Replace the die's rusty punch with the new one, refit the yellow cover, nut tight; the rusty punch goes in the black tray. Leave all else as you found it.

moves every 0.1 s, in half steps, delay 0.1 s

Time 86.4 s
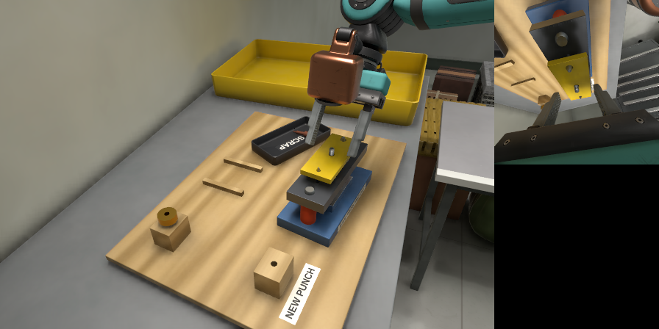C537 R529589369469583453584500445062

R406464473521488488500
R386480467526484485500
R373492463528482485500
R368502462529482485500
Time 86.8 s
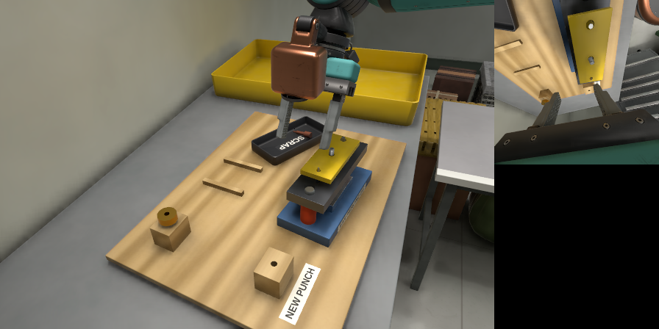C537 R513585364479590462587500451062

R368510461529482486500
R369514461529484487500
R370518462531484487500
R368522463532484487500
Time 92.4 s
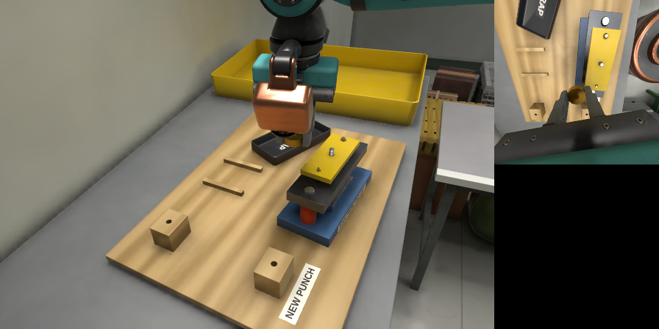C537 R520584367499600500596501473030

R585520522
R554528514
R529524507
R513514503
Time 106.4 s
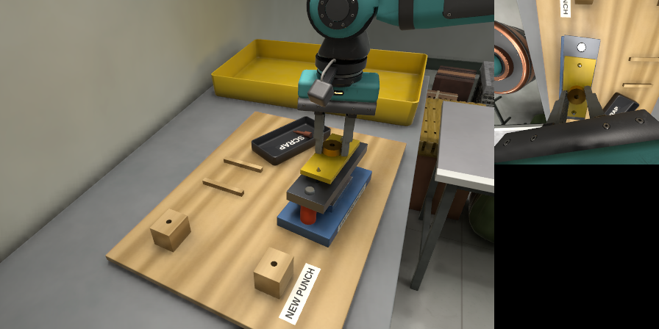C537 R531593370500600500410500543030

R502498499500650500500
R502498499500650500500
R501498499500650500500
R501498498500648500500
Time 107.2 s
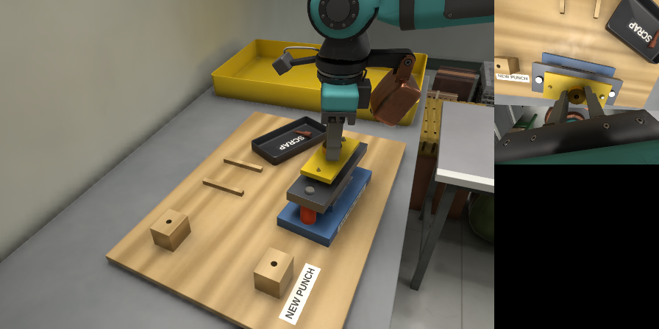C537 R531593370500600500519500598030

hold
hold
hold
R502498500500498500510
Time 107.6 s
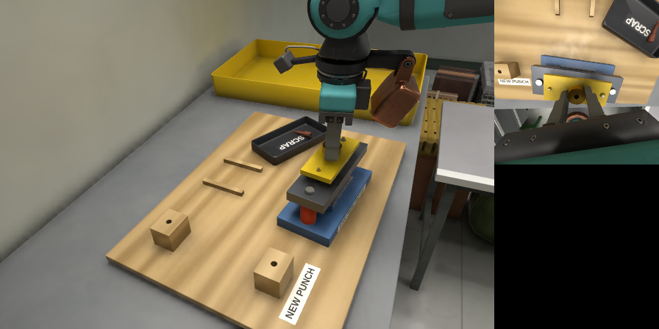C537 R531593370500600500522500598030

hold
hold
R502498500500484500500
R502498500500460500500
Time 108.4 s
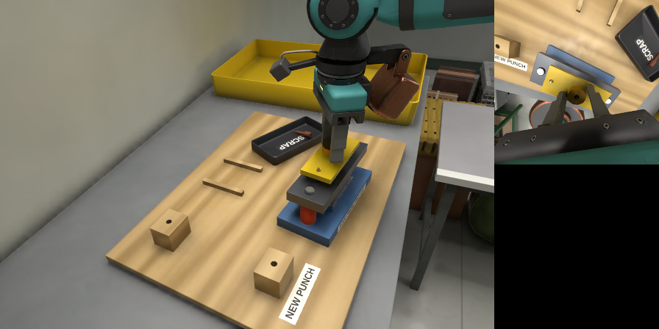C537 R531593370500600500474500597040

R501496498500354500500
R503496499500352500500
R503496500500350500500
R503498500500350500500
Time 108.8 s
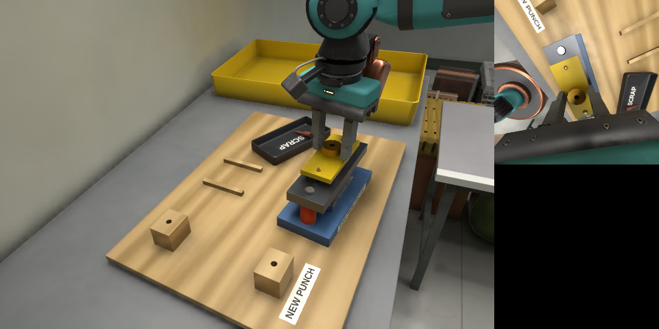C537 R531593370500600500414501550040

R502498499500350500500
R502498499500350500500
R502498500500352502500
R502498500500352502500
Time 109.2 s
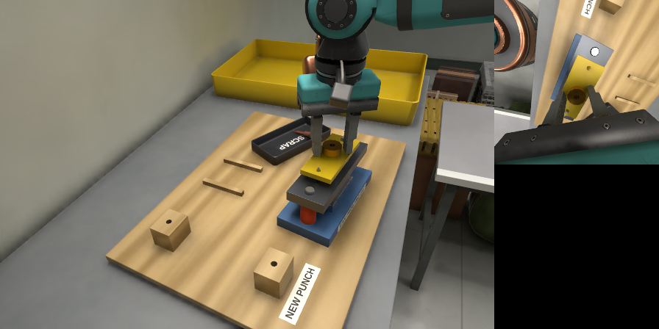C537 R531593370501600500404501474040

R502498501499352502500
R503498499500350500500
R501498498500350500500
R502498499500350500500
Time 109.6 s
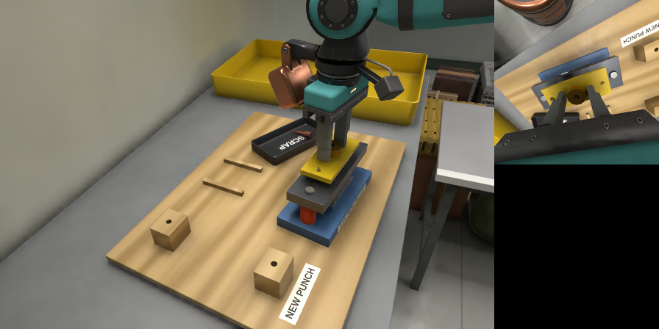C537 R531593370500600500451500413040

R502496499500350500500
R502496499500352500500
R502496500500352500500
R502498500500352500500
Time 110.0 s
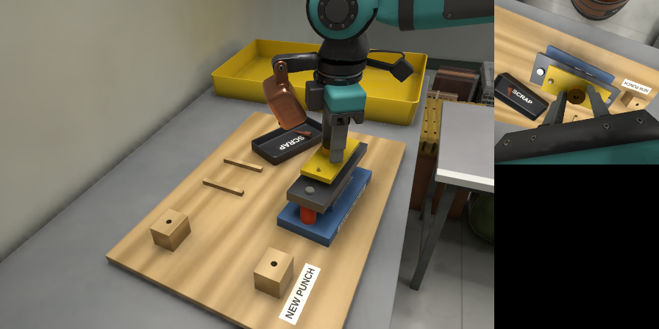C537 R531593370500600501527501404040

R502498501500350500500
R502498501500350500500
R503498500500350500500
R502498499500350500500
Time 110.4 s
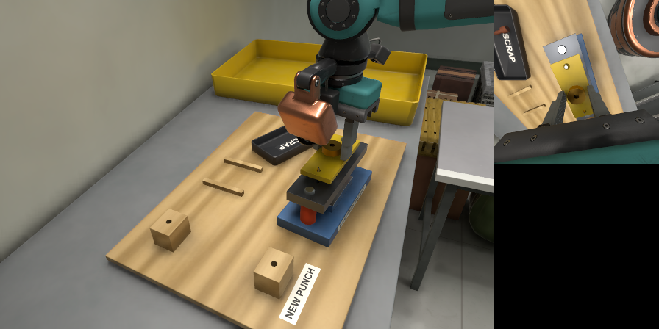C537 R531593370500600501588501452040

R502498499500350500500
R502498499499352498500
R502498500500352498500
R500498500500352500500
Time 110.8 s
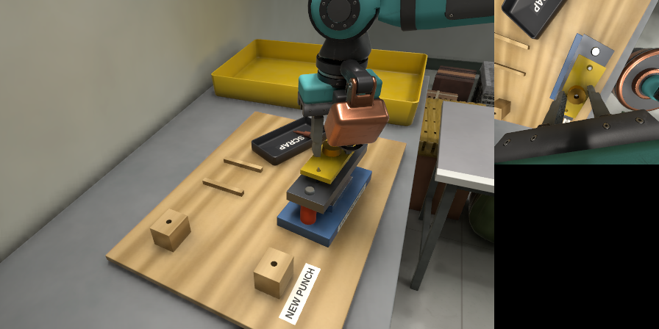C537 R531593370500600500596500528040

R500498500500378500500
R501498498500420500500
hold
hold
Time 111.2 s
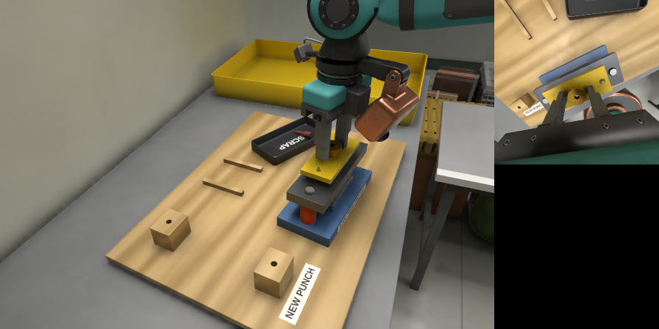C537 R531593370500600500569500573040

hold
R503496500
hold
R503496500500500500486
hold
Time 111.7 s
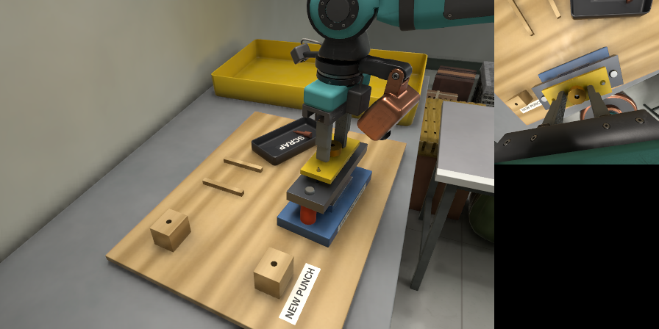C537 R531593370500600500567500574032

hold
R501498499
hold
R501498499500516500495
R501498499500540500500
R501498499500574500500
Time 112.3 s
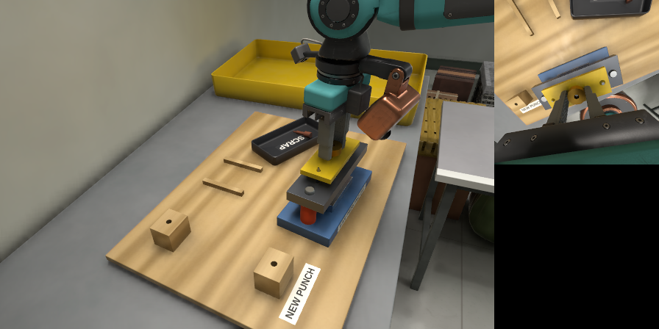C537 R531593370500600500570500572030

R501498499500606500500
R501498498500628500500
R501498498500640500500
R501498498500646500500
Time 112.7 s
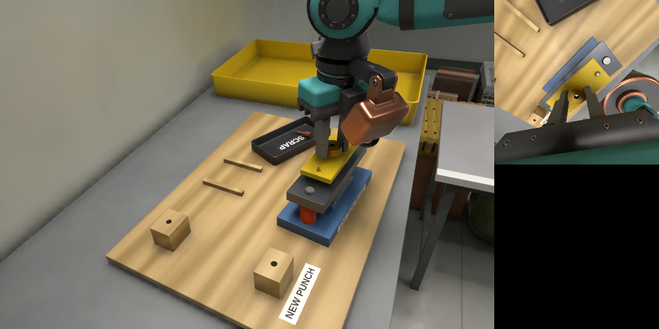C537 R531593370500600500597500526030

R502498498500648500500
R502498500500650500500
R502498500500650500500
R502498499500650500500
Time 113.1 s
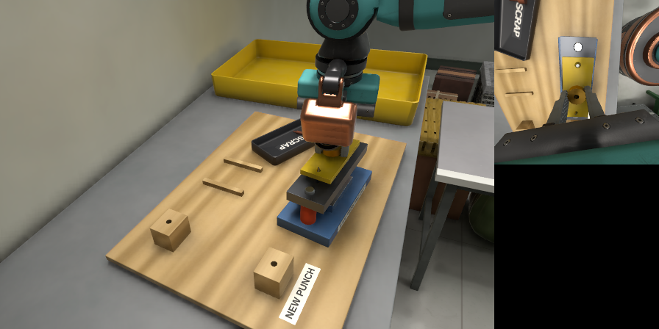C537 R531593370500600500587500450030

R502498499500648500500
R501498499500648500500
R501498498500650500500
R503498499500650500500
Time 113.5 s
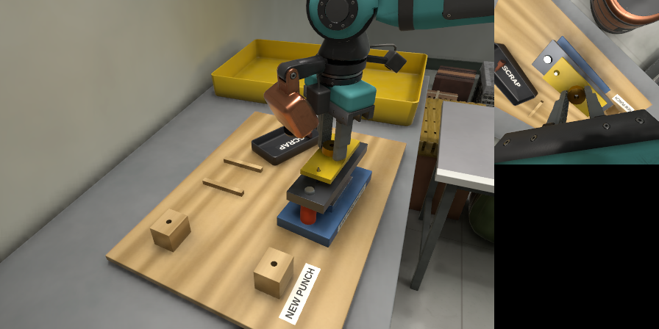C537 R531593370500600500526500403030

R502498498500650500500
R502498498500650500500
R502498500500648500500
R502498499500648500500
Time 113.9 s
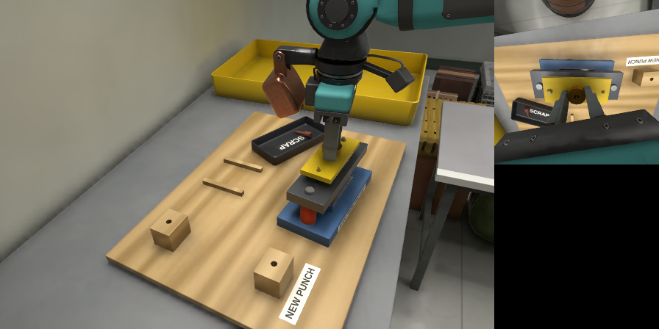C537 R531593370500600500449500414030

R502498499500648500500
R501498499500650500500
R501498498500650500500
R501498498500650500500
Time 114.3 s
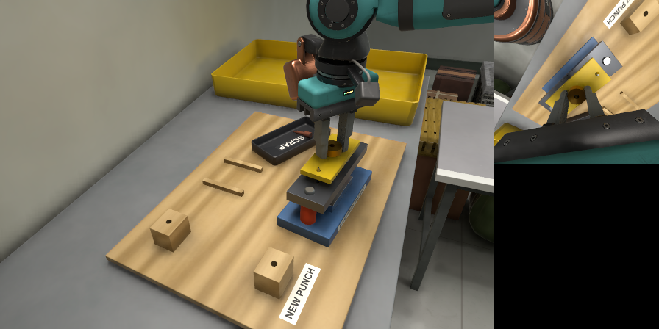C537 R531593370500600500403500476030

R502498498500650500500
R502498498500650500500
R502498500500650500500
R502498499500648500500
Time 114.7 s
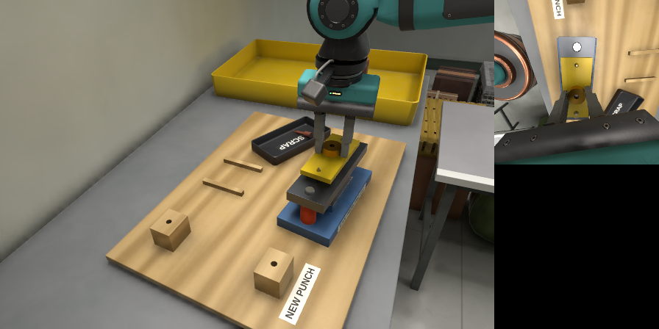C537 R531593370500600500415500552030

R502498499500648500500
R501498499500648500500
R501498498500650500500
R501498498500622500500
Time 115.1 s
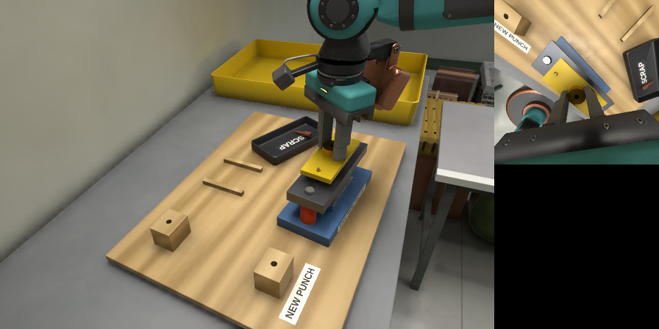C537 R531593370500600500477500597030

R500498498500580500500
hold
hold
hold
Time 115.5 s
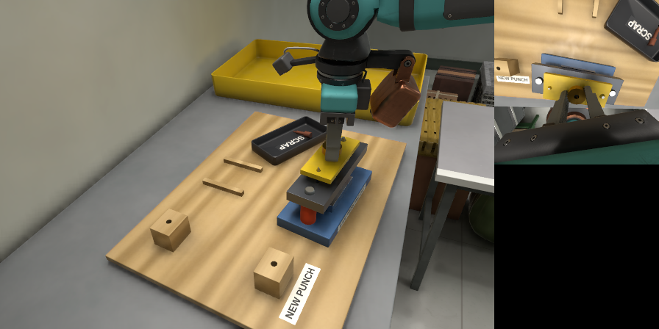C537 R531593370500600500520500598030

hold
R502498500500500500510
hold
hold
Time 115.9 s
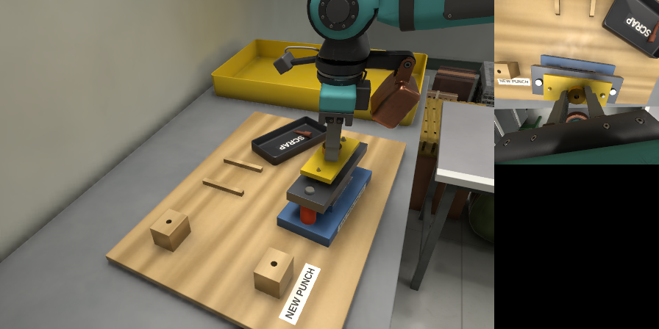C537 R531593370500600500522500598040

R502498500500482500500
R502498500500456500500
R502498500500420500500
R502498500500388500500
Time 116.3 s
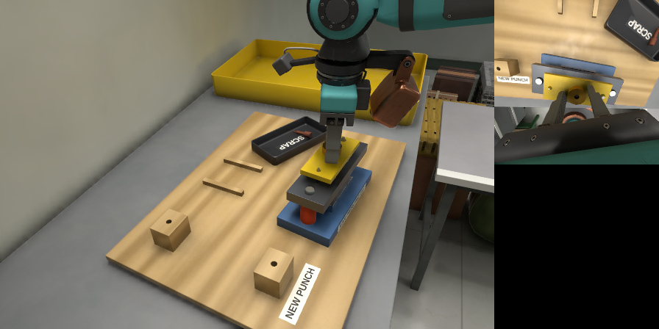C537 R531593370500600500510500600040

R502498498500364500500
R502498498500352500500
R502498499500346500500
R503498499500344500500
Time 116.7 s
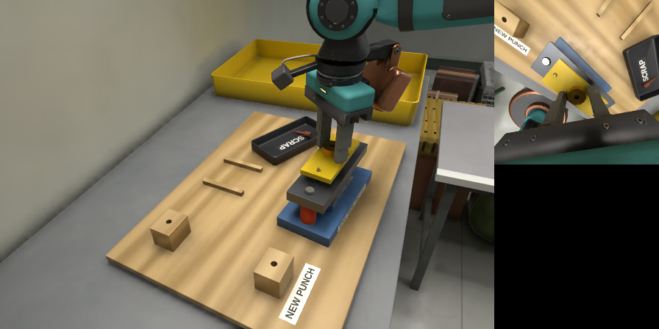C537 R531593370500600500444500583040

R503498500500342500500
R502498499500342500500
R502498499500342500500
R502496500500342500500
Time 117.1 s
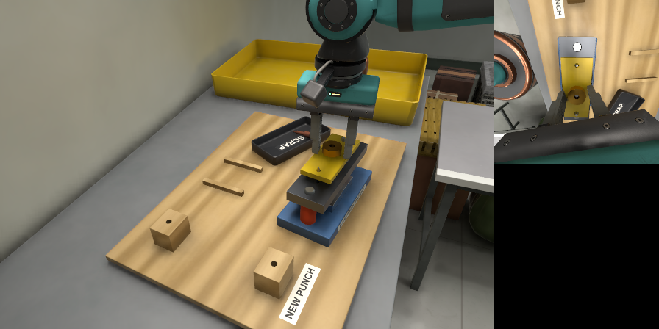C537 R531594370501600500401501514040

R502496500500344500500
R502496500500344502500
R503498499499344502500
R503498499499342502500
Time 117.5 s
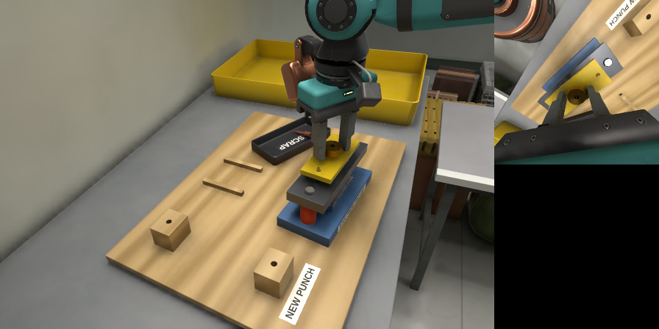C537 R531593370501600500423501436040

R501498499500342500500
R502498499500342500500
R502498499500344500500
R502498500500344500500
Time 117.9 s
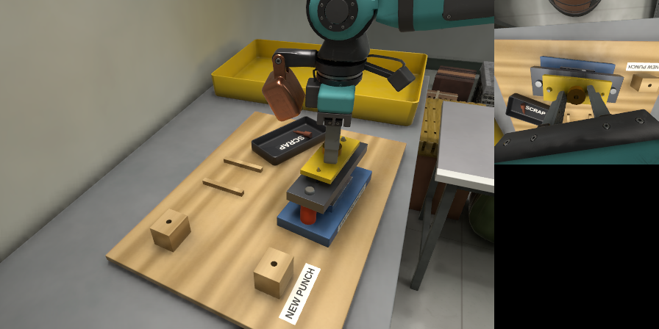C537 R531593370500600500496500400040

R502498500500344500500
R502498501500342500500
R502498501500342500500
R502498501500342500500
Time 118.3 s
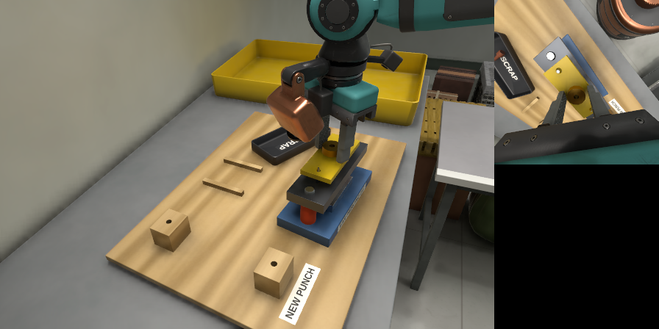C537 R531594370500600501571500429040

R502496499500344500500
R502496499500344500500
R502496499500372500500
R502498500500416500500
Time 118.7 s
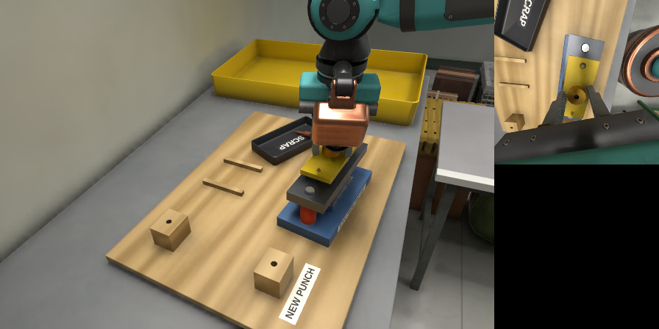C537 R531593370499600500600501504040

hold
hold
hold
hold
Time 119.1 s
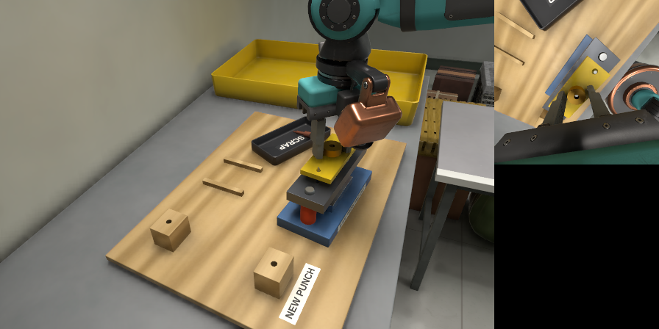C537 R531593370499600500595501530040

R501498498500500500460
hold
hold
hold
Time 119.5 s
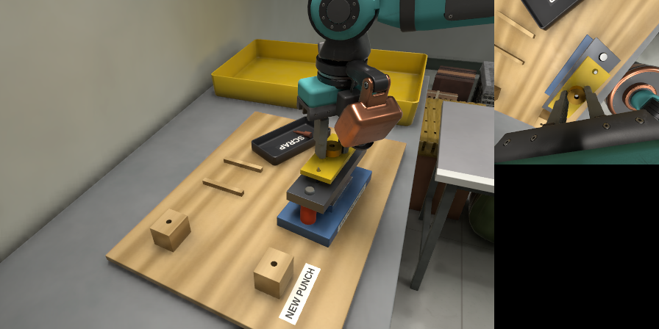C537 R531593370499600500595500530030

hold
R503498499500516500500
R503498499500542500500
R502498499500576500500
R502498499500610500500
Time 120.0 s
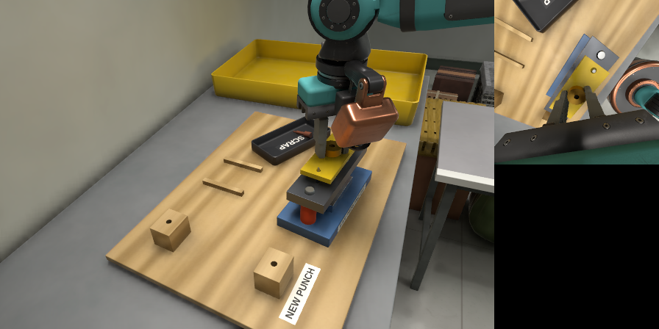C537 R531593370499600500599500514030

R502498500500632500500
R502498500500646500500
R502498500500650500500
R502498499500652500500
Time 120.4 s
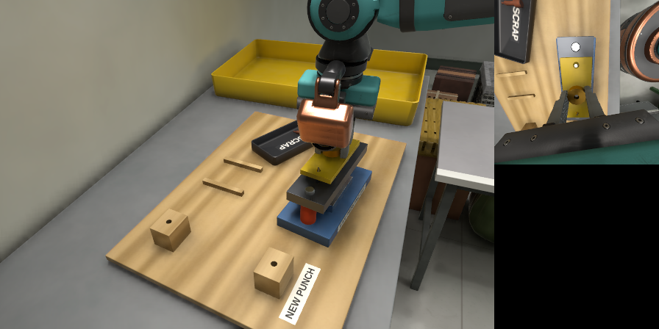C537 R531594370500600501583500445030

R502498499500652500500
R501498499500654500500
R501498498500654500500
R503498499500654500500
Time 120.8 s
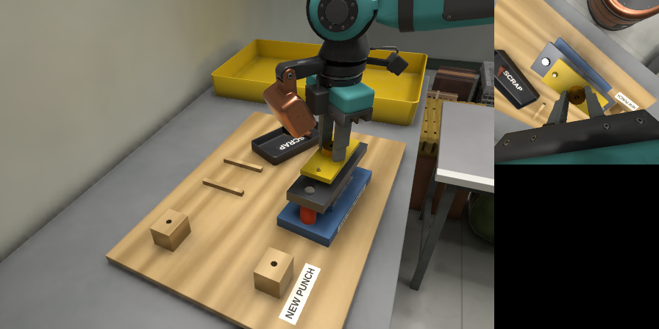C537 R531594370500600501518500402030

R502498498500652500500
R502498498500652500500
R502498500500636500500
R502498499500612500500
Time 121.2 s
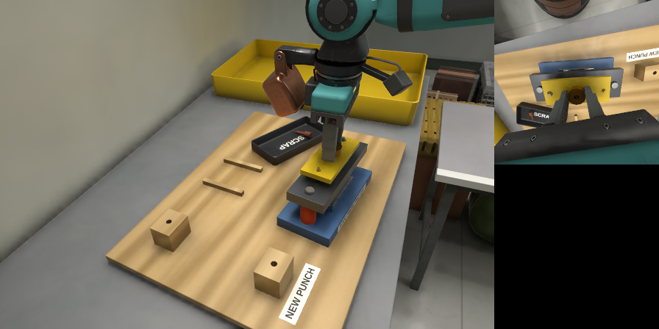C537 R531594370501600500442500418030

R502498499500590500500
R501498499500576500500
R501498498500570500500
R501498498500568500500
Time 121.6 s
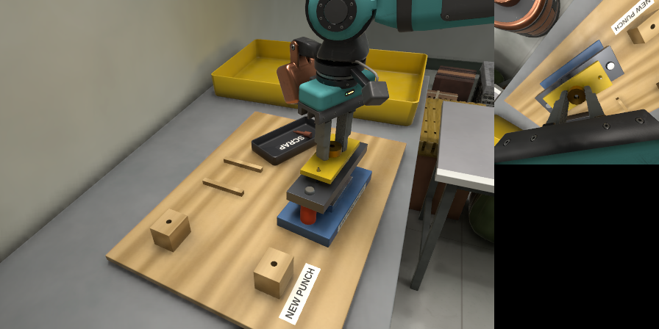C537 R531594370501600500413500452030

R501498498500560500500
R501498498500546500500
R503498499500536500500
R502498499500528500500
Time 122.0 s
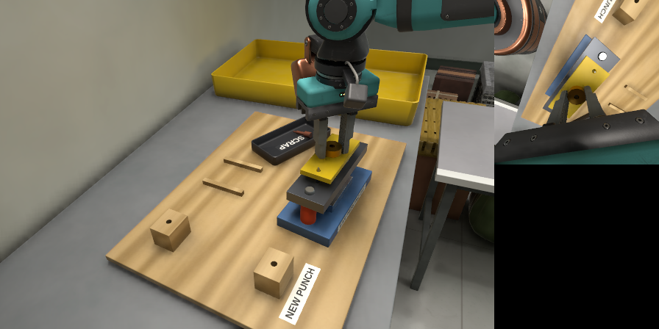C537 R531594370501600499403500476030

R502498499500500500500
hold
hold
hold
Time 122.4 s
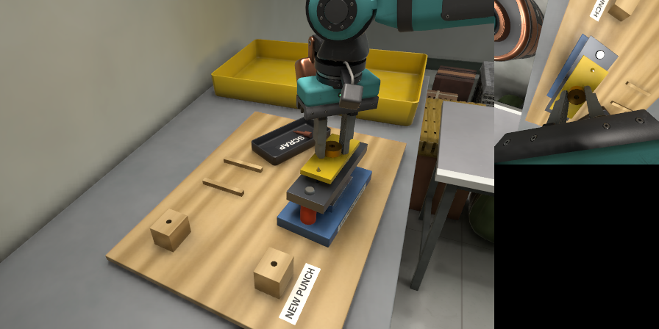C537 R531594370500600499402500478030

R502498500500494500500
R502498500500494500526
R502498500500496500500
hold
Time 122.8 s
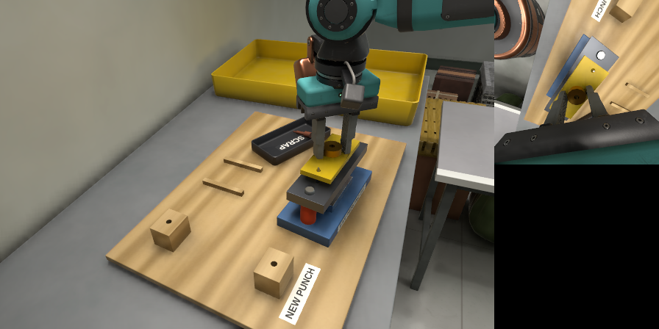C537 R531594370501600499403500476056

hold
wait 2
R500482498500500500524
R500468498
R502456499504496501500
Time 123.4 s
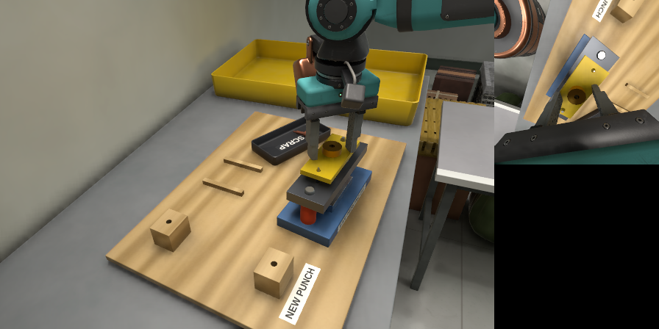C537 R531593370501600499403501476071

R502452499507490504500
R504450499515482506500
R507450498523476508500
R511446497530470511500
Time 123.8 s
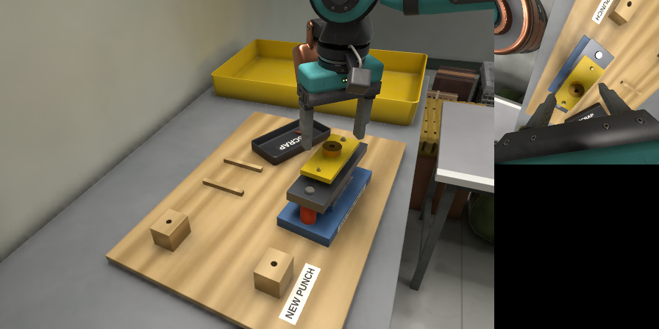C537 R531586370499600504404500471080

R516444495534468513500
R520442492535466515500
R523442492534464517500
R524444492533462518500
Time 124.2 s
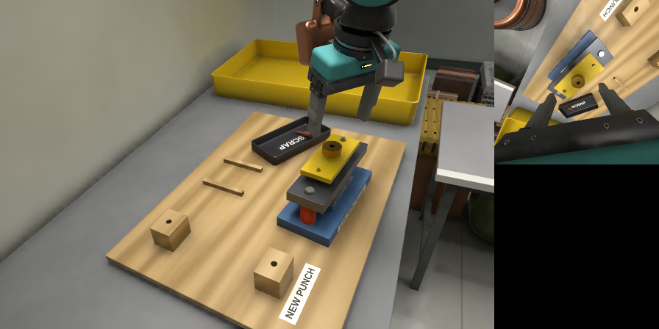C537 R533578369490598520411500455080

R526446489531462519500
R526450488530466520500
R525452488525468520500
R523460490521476516500
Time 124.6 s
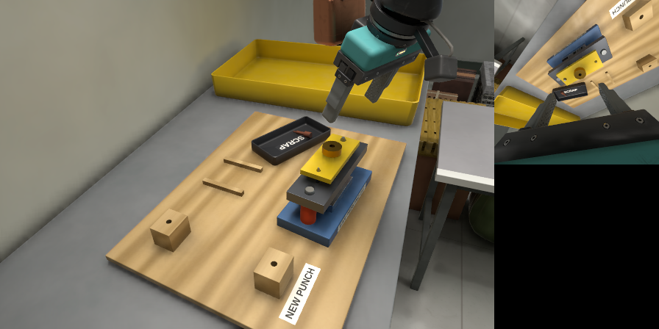C537 R537570367476591532421501438080

R518466491516482513500
R512478495
hold
R504492498
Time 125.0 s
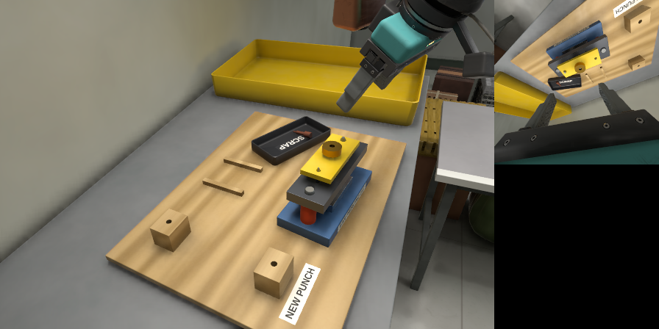C537 R539565366467587537427501431080

hold
hold
hold
hold
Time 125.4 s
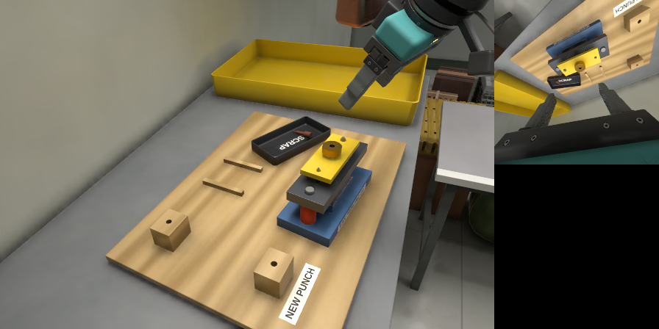C537 R539565366466587537428501431080

hold
hold
hold
hold
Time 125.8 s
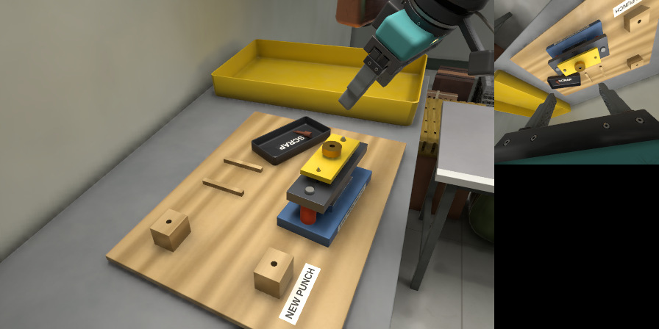C537 R539565366466587537428501431080

done
